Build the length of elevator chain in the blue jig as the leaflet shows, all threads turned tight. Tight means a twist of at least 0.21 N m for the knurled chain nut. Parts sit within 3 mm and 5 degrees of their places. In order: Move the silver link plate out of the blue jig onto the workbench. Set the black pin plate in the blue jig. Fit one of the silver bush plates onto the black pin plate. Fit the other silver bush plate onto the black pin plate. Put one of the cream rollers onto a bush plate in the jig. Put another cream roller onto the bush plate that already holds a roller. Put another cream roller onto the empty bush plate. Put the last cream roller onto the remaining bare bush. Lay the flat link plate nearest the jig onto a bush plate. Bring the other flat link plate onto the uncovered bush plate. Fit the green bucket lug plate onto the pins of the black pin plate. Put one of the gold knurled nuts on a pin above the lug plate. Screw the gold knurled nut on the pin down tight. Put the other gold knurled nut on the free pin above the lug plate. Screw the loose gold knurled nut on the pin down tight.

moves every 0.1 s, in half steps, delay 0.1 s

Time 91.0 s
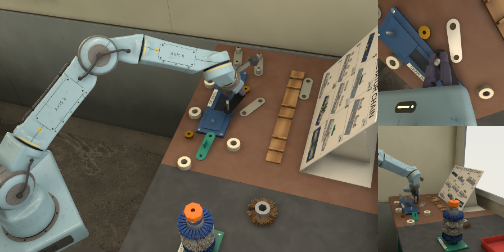C548 R515749503535588533567500426007e421676474

R458516550500474500500
R470524535500480502500
R484520520500488502500
hold
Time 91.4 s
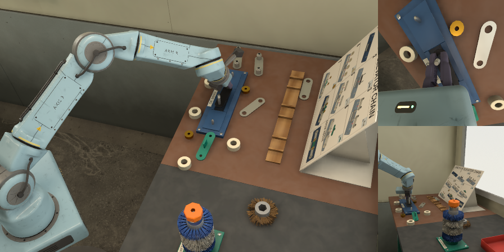C548 R507753513528588539580500441007e419676476

hold
R500500498
hold
R500502500500498500500
R502506500500494498500
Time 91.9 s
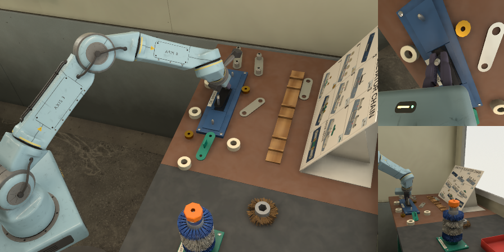C548 R506754514527588539582501442007e419676477

R502510500
R500512498500498500500
R500512500
R500510500
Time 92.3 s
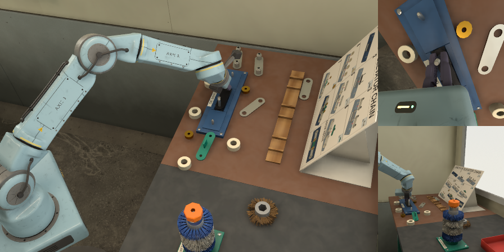C548 R506756514527588540583500445007e420677476

R500506500
hold
hold
R500502500500500500521
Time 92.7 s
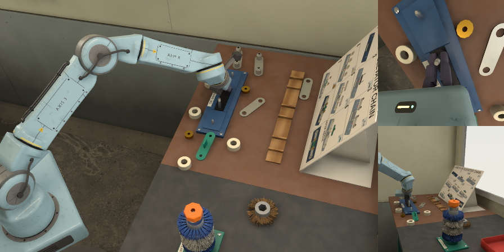C548 R506757514526588541583501445007e420678476

hold
hold
hold
hold
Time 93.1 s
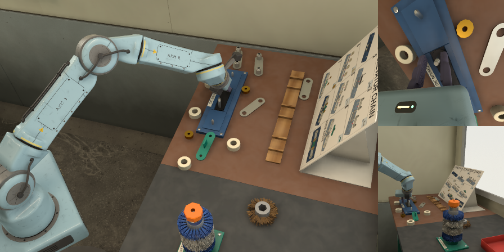C548 R506757514526588541583501445028e420678476

hold
R500496500
R502490498
R502472498
R502450500
R503426510500502498500
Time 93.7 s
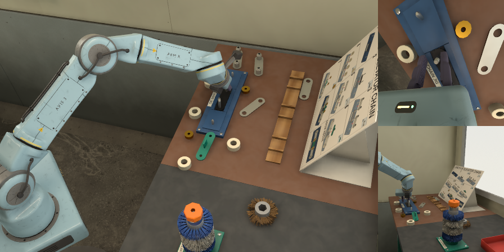C548 R507755514526588540583500445028e420677476

R508410523502508496500
R513418546504516496500
R520440573509526493500
R526476591511532491500
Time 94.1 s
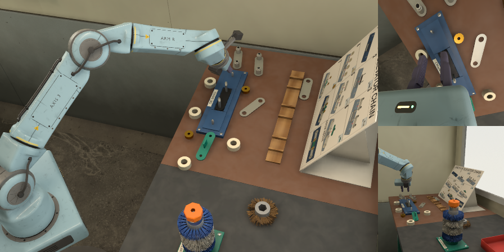C548 R508737519531586540580500440028e416672476

R528508596511532489500
R525542581509528491500
R517574562507522493500
R510584535505512494500
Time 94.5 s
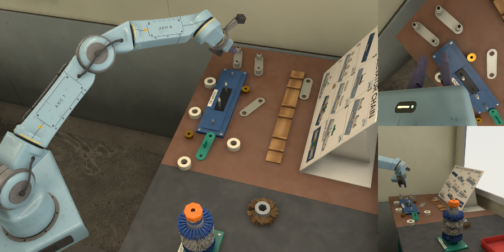C548 R514740540546581537562500422028e417691486

R504574515
R502548502
R500524500500502500500
hold
